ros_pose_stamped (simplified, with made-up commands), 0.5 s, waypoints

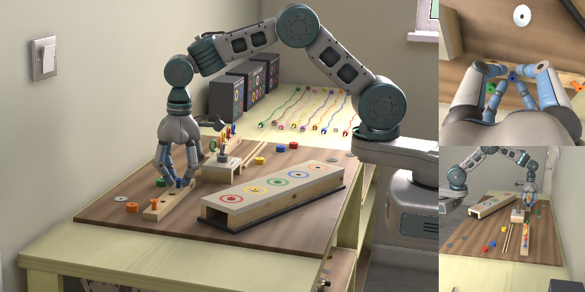R 670 93 59, 0 0 -100, 57 82 0, 31, tips 0 -25 157, 25 0 158, 0 25 157, -25 0 158. Base. Camera 112 1625 614, 27 -92 -28, -96 -29 3
pose: {position: {x: 0.6697, y: 0.0932, z: 0.0589}, orientation: {x: -0.300, y: -0.954, z: 0.001, w: 0.002}}
gripper: {position: 0.0305}
thumb: {thumb_x: 0.0000, thumb_y: -0.0248, thumb_z: 0.1573}
index: {index_x: 0.0250, index_y: 0.0000, index_z: 0.1579}
middle: {middle_x: 0.0000, middle_y: 0.0247, middle_z: 0.1575}
ring: {ring_x: -0.0250, ring_y: 0.0000, ring_z: 0.1577}
base: {forward: 0.0000, left: 0.0000, turn_left: 0.000}

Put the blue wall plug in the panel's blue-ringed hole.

pose: {position: {x: 0.6698, y: 0.0937, z: 0.0569}, orientation: {x: -0.300, y: -0.954, z: 0.000, w: 0.001}}
gripper: {position: 0.0205}
thumb: {thumb_x: 0.0000, thumb_y: -0.0198, thumb_z: 0.1573}
index: {index_x: 0.0190, index_y: 0.0000, index_z: 0.1579}
middle: {middle_x: 0.0000, middle_y: 0.0197, middle_z: 0.1575}
ring: {ring_x: -0.0190, ring_y: 0.0000, ring_z: 0.1577}
base: {forward: 0.0001, left: 0.0000, turn_left: 0.000}
